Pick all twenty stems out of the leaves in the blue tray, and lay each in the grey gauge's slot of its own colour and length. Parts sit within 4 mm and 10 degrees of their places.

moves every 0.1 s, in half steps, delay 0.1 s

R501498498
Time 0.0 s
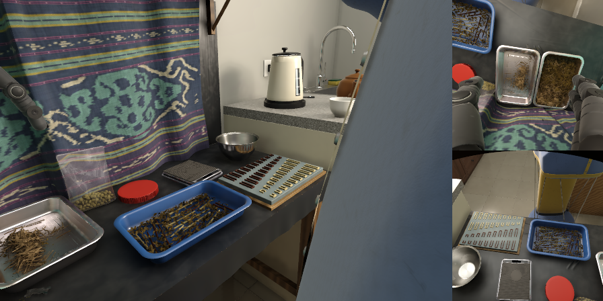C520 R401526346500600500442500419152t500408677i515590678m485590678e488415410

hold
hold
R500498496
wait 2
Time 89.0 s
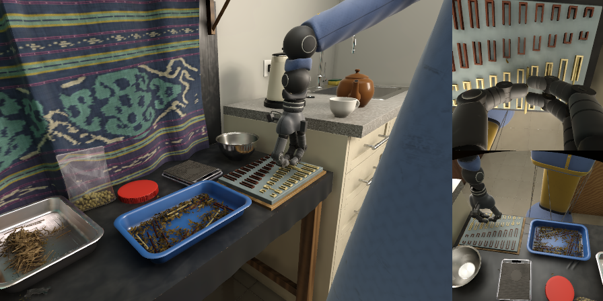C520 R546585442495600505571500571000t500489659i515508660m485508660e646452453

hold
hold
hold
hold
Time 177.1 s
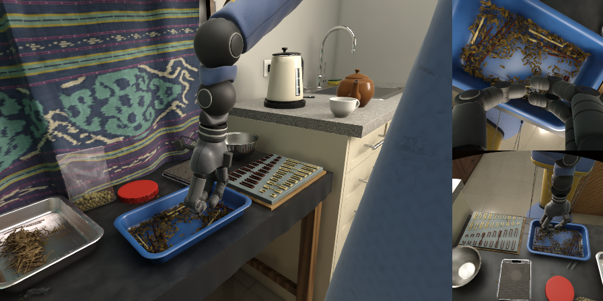C520 R485585383483598507539500592004t500486659i515512660m485512661e564445442

hold
hold
hold
hold
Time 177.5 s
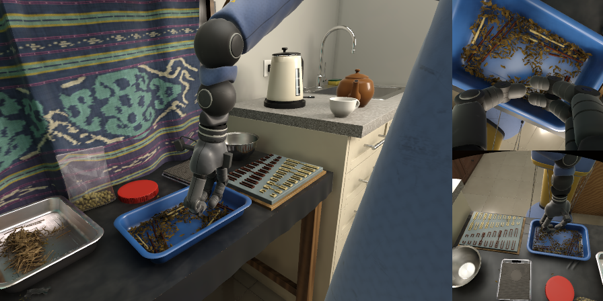C520 R484585383483598507539500592004t500486659i515512660m485512661e564445443

hold
hold
hold
hold
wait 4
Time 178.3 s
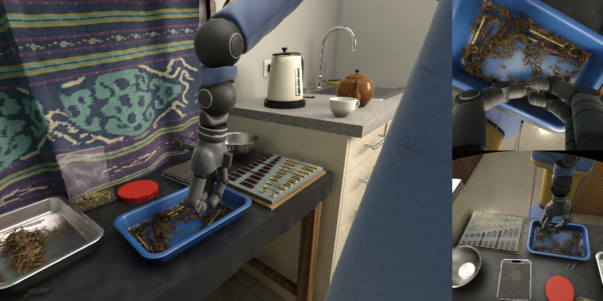C520 R484585383483598507539501592004t500486659i515512660m485512661e564445443

R500508497
R500522497501498498500
R500536497
R498544499
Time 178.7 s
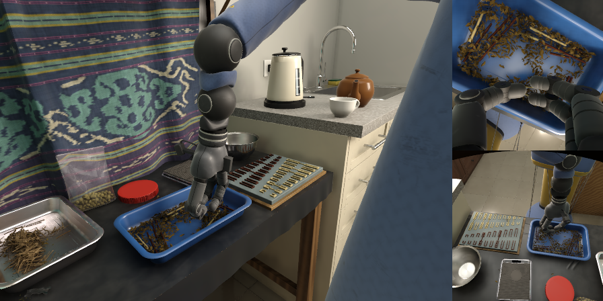C520 R485589383483598507538500592004t500486659i515512660m485512661e563447443

R500536500
R501522498
R501510496
R500506497
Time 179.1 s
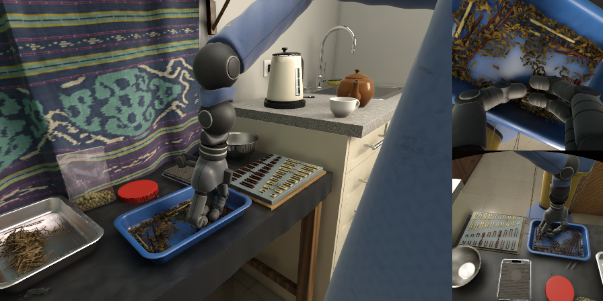C520 R485595383484598507538500592004t500486659i515512660m485512661e561453444

hold
R498502499
R492500501
R485500503m500502501
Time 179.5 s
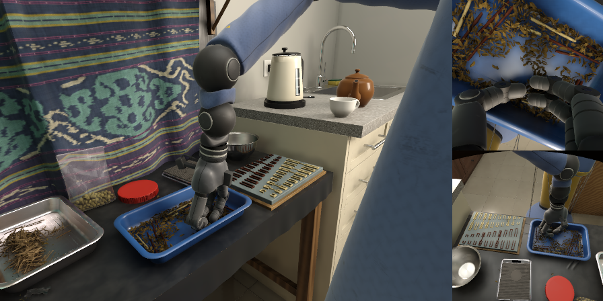C520 R485596383484598507538500592003t500486659i515512660m485511659e561454444

R477500507
R470500509
R466500511m500503502
R466500511e489500494
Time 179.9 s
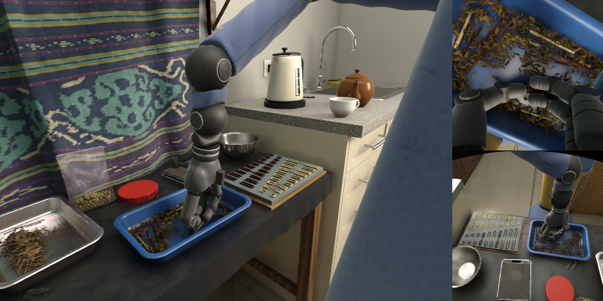C520 R479596385484598507538500592003t500486659i515512660m485512659e559454443

R474500507m500503503e491500495
R483500505
R497500500
R511500496m500503503
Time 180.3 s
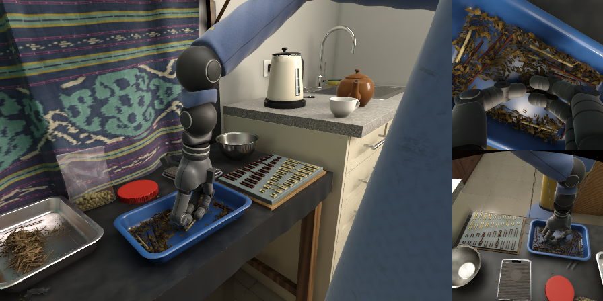C520 R475596387484598507538500592003t500486659i515512660m485512659e557454442

R513500493
R509498495m500503503
R502486497t500499500
R500472497500504500500
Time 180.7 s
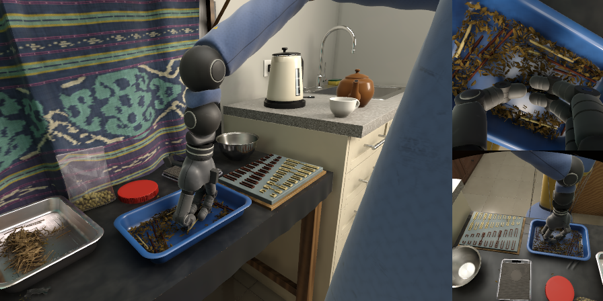C520 R477596386483598507538500592004t500487658i515512660m485514662e558454442

R499466494500526497500m500499499
R501468493497552495500m500498498
R497478490495572493500
R495486491493584492500e471506488
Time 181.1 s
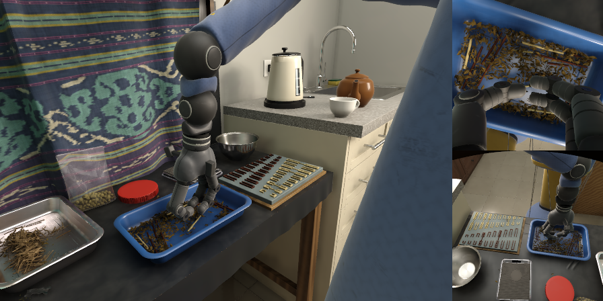C520 R477590386487599509560501580004t500486658i515512660m485513661e557450441

R496492489492588494500e475514490
R497490488492590494500e486520499
R499492492491590495500e497528508
R497490490491588498500e506528512
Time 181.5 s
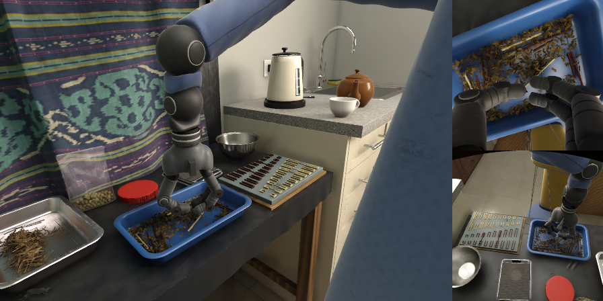C520 R477588384497600507596501528004t500486658i515512660m485513660e553453439

R499492492493580499500e510532516
R499492492493570499500e515528517
R499494494494552501500e514520514
R499496494496534502500
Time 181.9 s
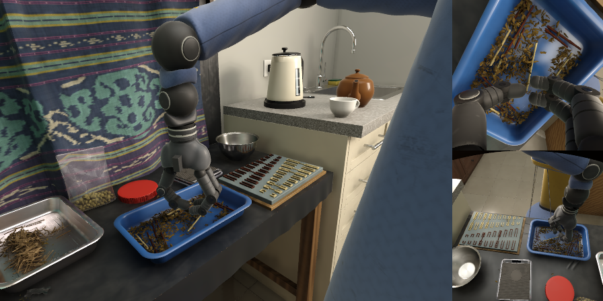C520 R477586383500600502596500472004t500486658i515512660m485513660e554458442

R498498496499518502500
R500498497500506500500
hold
hold
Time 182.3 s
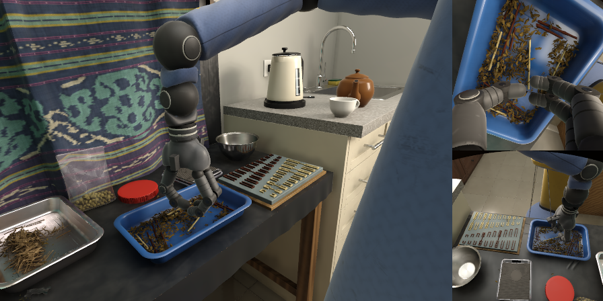C520 R477586382499600500592501462004t500486658i515512660m485513660e556460443

hold
hold
hold
hold
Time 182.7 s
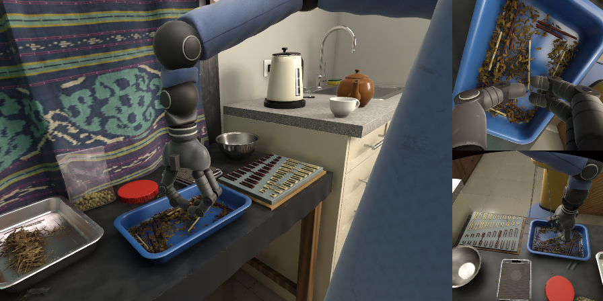C520 R477586382500600500592501462004t500486658i515512660m485513660e556460443

hold
hold
hold
hold
hold
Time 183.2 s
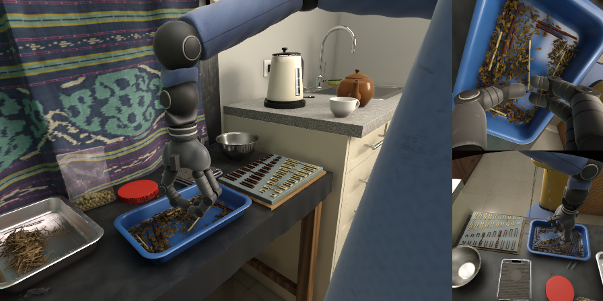C520 R477586382500600500592501462004t500486658i515512660m485513660e556460443

hold
hold
hold
hold
R503510502500498500500
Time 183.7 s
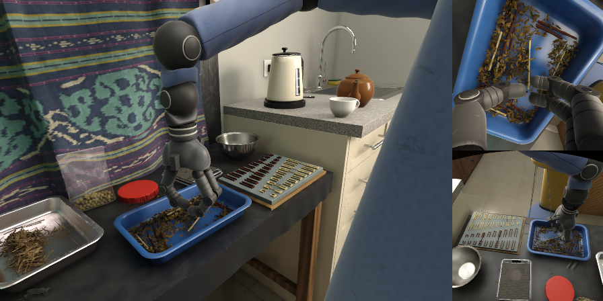C520 R477586382500600500592501462004t500486658i515512660m485513660e556460443

R505522507500496500500
R507538508500494500500
R503544505
R502538501
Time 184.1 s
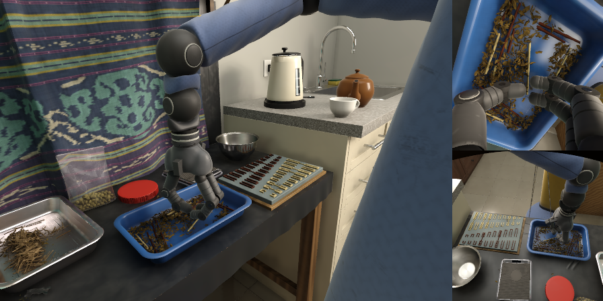C520 R478591384500600500593500464004t500486658i515512660m485513660e556463444

R498522499
R500510497
R500504497
hold
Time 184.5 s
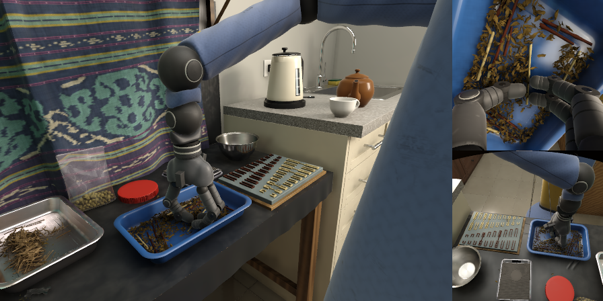C520 R478597384500600500594500465004t500486658i515512660m485513660e555468445

Rt500504501i500496500m500496500
Ri500495500m500495500
Rt500504500i500495500m500495500
Rt500504500i500495500m500495500
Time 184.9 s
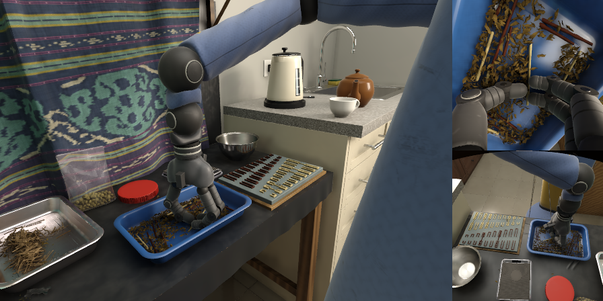C520 R478597384500600500594501465000t500489659i515510660m485510660e555468445

Rt500500499i500499499m500499499
Rt500503498i500497498m500498498
Rt500505497i500496497m500496497
hold
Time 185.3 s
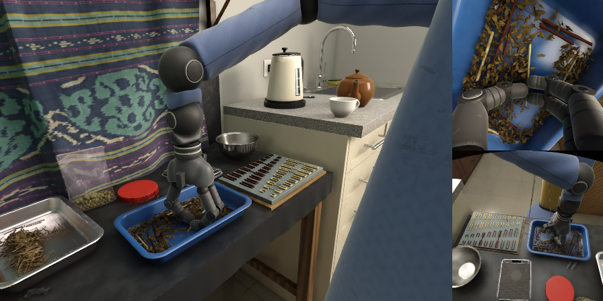C520 R478597384499600500594501465000t500489659i515508660m485508660e555468445

hold
hold
hold
R500482497t500504498i500496498m500496498
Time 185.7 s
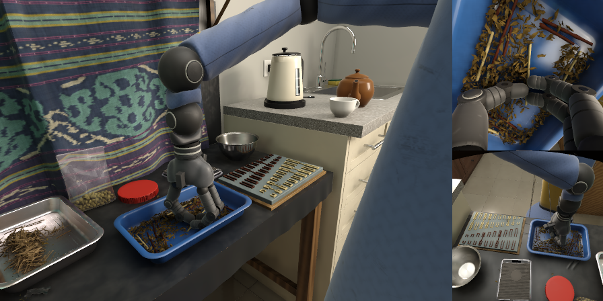C520 R478597384500600500594501465000t500490659i515508660m485509660e555468445

R503462500500498500500e513470500
R515442510500492500500t500503498
R536434526500486500500i500497499m500497499
R566448549498474499500
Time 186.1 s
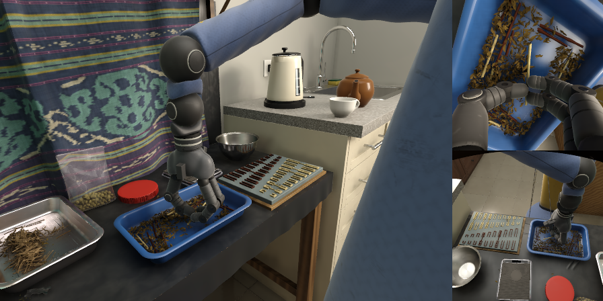C520 R479591385499600500594501467000t500490659i515508660m485508660e558462445

R589472568498464499500
R600484576497460498500t500503499e626478538
R602486577497460498500e629476530
R602488575497460498500e627482523
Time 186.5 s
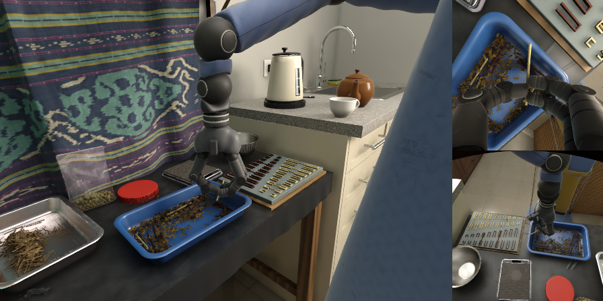C520 R496583398499600499599500490000t500489659i515508661m485508661e580455452

R602490575500458497500e623490518
R602492575500458497500e618494512
R602496578498458496500e623494508
R603502576498460496500e618496502
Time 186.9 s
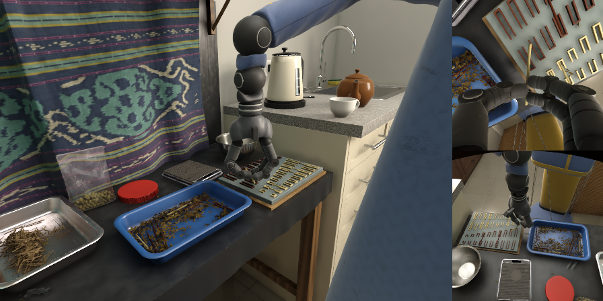C520 R518581415501600498598500520000t500490659i515508661m485508661e607451456

R602504575500460497500e612500497
R600506576500458497500e609504494
R599508575501458496500e603508492
R595510570501462496500e591506488
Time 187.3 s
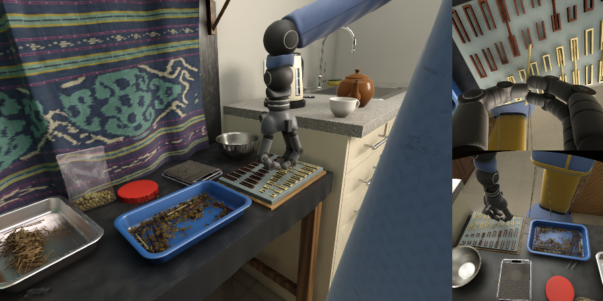C520 R540583431503600497588499548000t500490659i515508661m485508661e632451455

R586508562501466496500
R563506547500474497500
R539504531501482498500
R517500514
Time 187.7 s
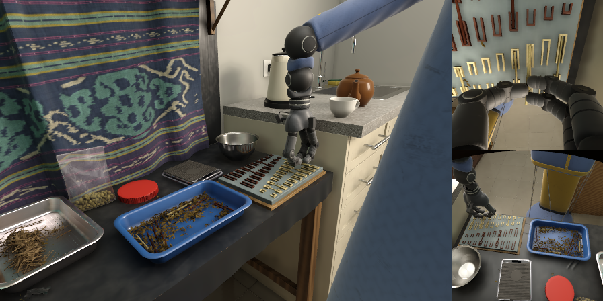C520 R558585445505600497573498568000t500490659i515508661m485508661e650452453

hold
R500496497501500498500
hold
hold
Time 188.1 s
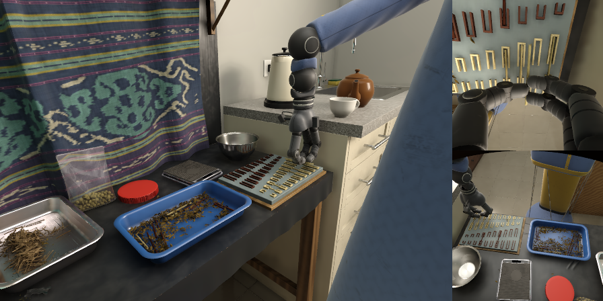C520 R560585447506600498570497571000t500490659i515508661m485508661e652453452

R505502504
R509508507
R510516510
R507522511
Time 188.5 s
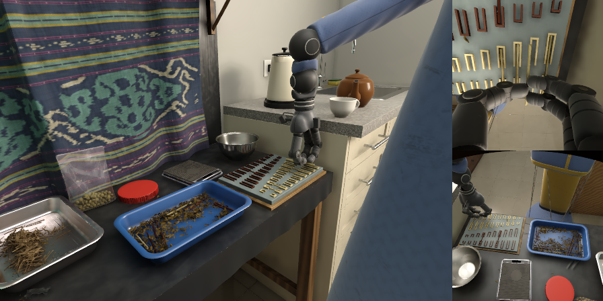C520 R562587448506600498570497571000t500490659i515508661m485508661e653453452

R501518508
R498508503
R494500501
R496498499
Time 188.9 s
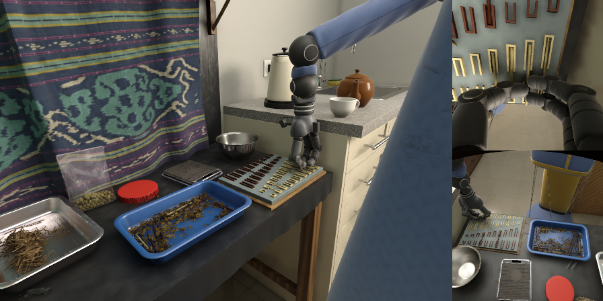C520 R562590450506600498570497571000t500490659i515508661m485508661e653456453

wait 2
R498496499t500501499i500499499m500499499
Rt500499500i500499500m500499500
Rt500498500i500502500m500502500
Rt500497500i500503500m500503500
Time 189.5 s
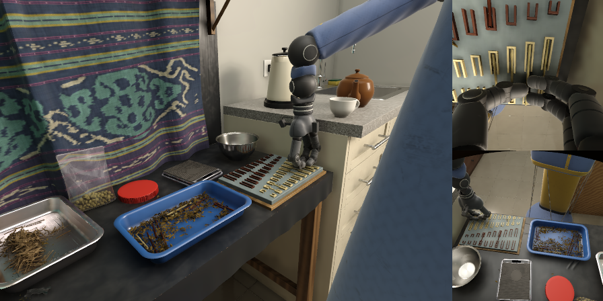C520 R562590450506600498570497571000t500489659i515508661m485508661e653456453

Rt500497500i500505500m500505500
hold
Ri500502499
Rt500500499m500500499
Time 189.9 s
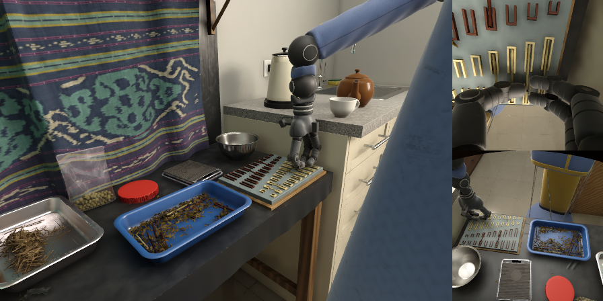C520 R562590450506600498570497571004t500486659i515513661m485513661e653456453

hold
hold
hold
hold
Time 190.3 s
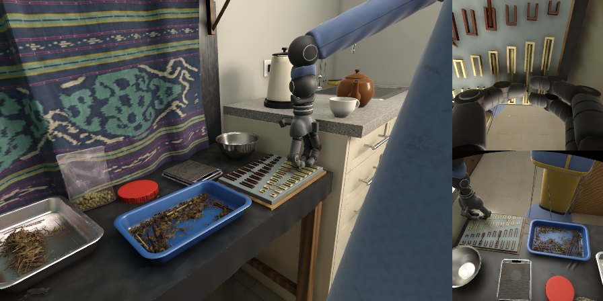C520 R562590450506600498570497571004t500486658i515513660m485512660e653456453

hold
hold
hold
hold
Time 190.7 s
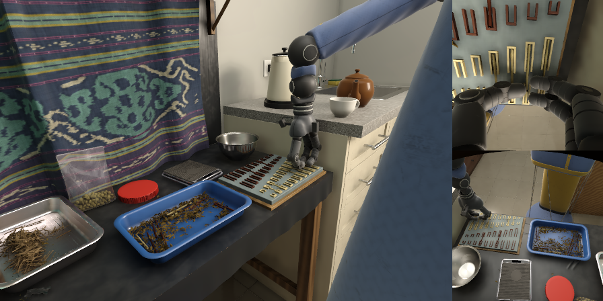C520 R562590450506600498570497571004t500486658i515513660m485512660e653456453

hold
hold
hold
hold
hold
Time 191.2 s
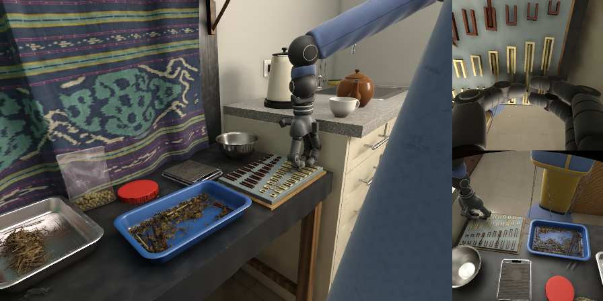C520 R562590450506600498570497571004t500486658i515513660m485512660e653456453

hold
hold
hold
hold
hold
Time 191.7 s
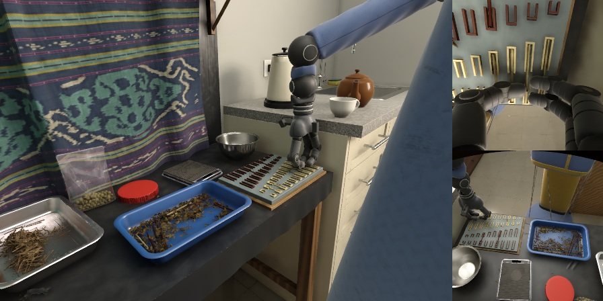C520 R562590450506600498570497571004t500486658i515513660m485512660e653456453

hold
hold
hold
hold
hold
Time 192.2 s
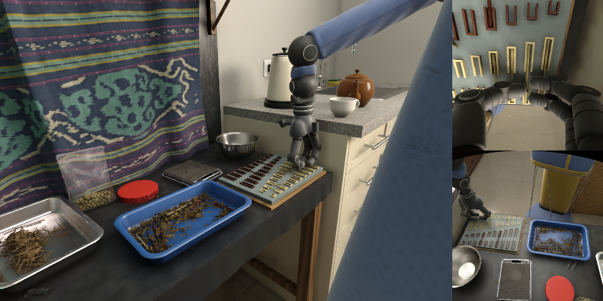C520 R562590450506600498570497571004t500486658i515513660m485512660e653456453

hold
hold
hold
hold
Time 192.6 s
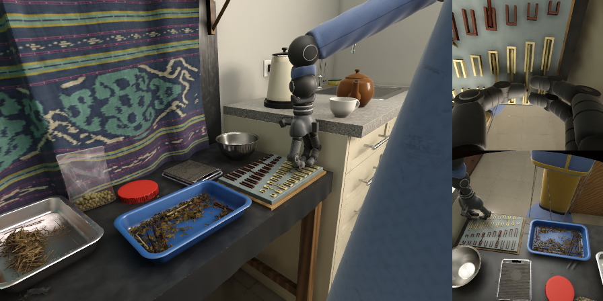C520 R562590450506600498570497571004t500486658i515513660m485512660e653456453

hold
hold
hold
hold
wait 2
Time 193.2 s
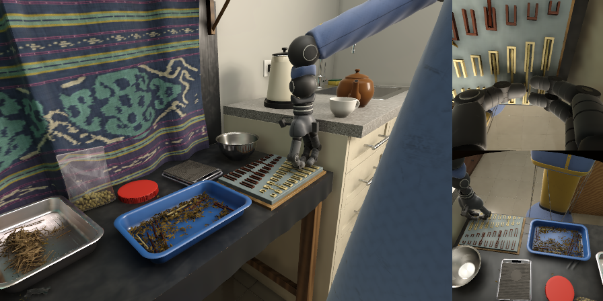C520 R562590450506600498570497571004t500486658i515513660m485512660e653456453

hold
hold
hold
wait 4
R497482495e500488497
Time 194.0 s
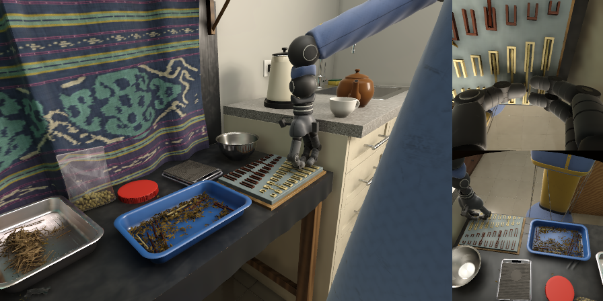C520 R562590450506600498570497571004t500486658i515513660m485512660e653456453

R487466487500496500500
R459466465500490500500
R430476443498482499500
R409484428498478496500e392482514
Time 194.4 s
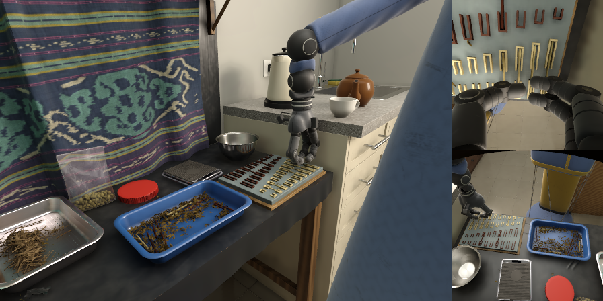C520 R558586447506600498568497573004t500486658i515513660m485512660e649452453

R399486421497476498500e380478510
R397488417497474498500
R399486418497474498500
R401490419497474498500
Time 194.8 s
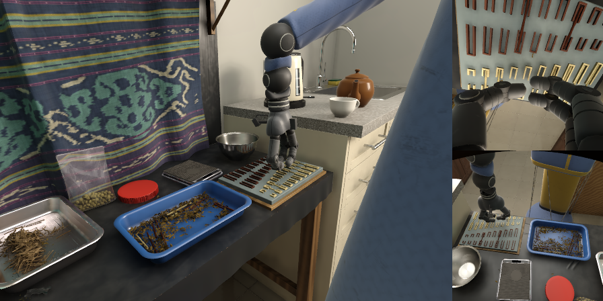C520 R541583434508600498556497582004t500486658i515513660m485512660e624447455

R399492418496474499500e376494489
R399494418496474499500
R397494417498476499500
R399500418498476499500
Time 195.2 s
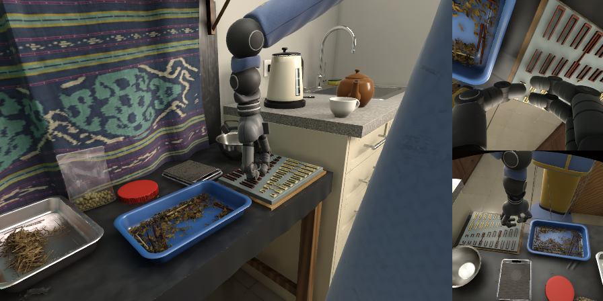C520 R517582415511599498537498593004t500486658i515513660m485512660e596445452

R399502418497474498500e373504464
R398504420497474498500e374504457
R397504417498474499500e376508451
R397508417498474499500e378512445
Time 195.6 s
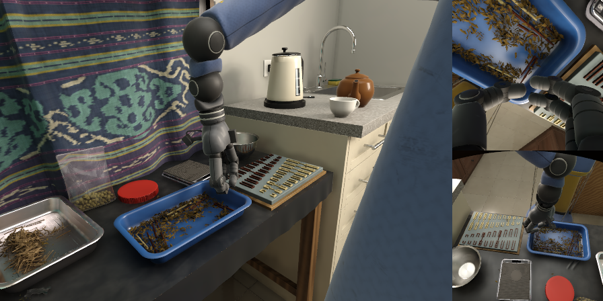C520 R498582400513599498522499598004t500486658i515513660m485512660e567446444

R399508418498474499500
R405508423498476499500
R416508432498480499500
R437506448500484500500
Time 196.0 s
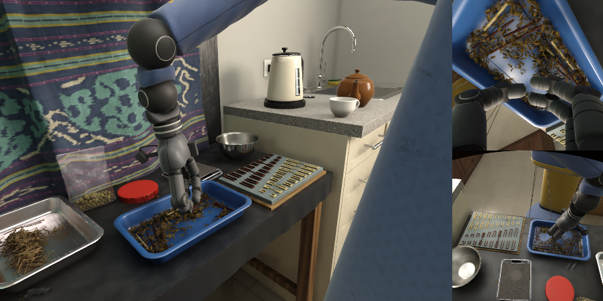C520 R474584381516599500501500600004t500486658i515513660m485512660e542448431

R457502464500490500500
R479500481
hold
hold
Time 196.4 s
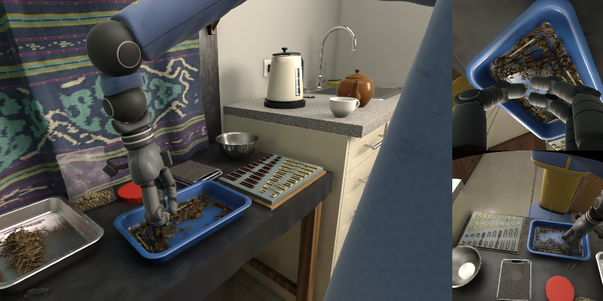C520 R464586373517599501493500600004t500486658i515513660m485512660e531449423

hold
hold
hold
hold
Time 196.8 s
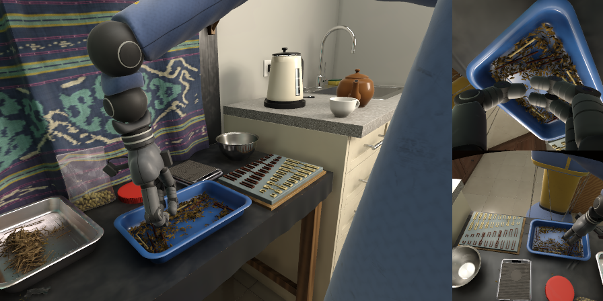C520 R464586373517599501493500600004t500486658i515513660m485512660e531449423

hold
hold
hold
hold
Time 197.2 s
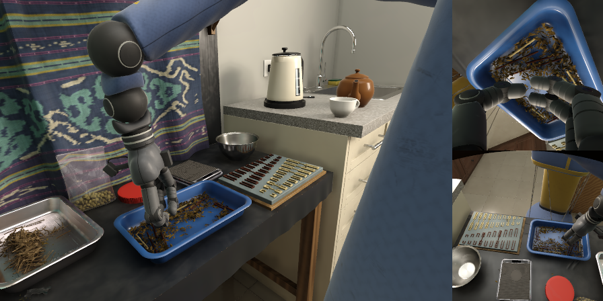C520 R464586373517599501493500600004t500486658i515513660m485512660e531449423

hold
hold
hold
hold
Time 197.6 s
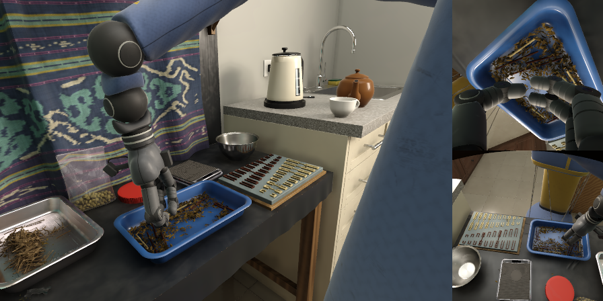C520 R464586373517599501493500600004t500486658i515513660m485512660e531449424

hold
hold
hold
hold
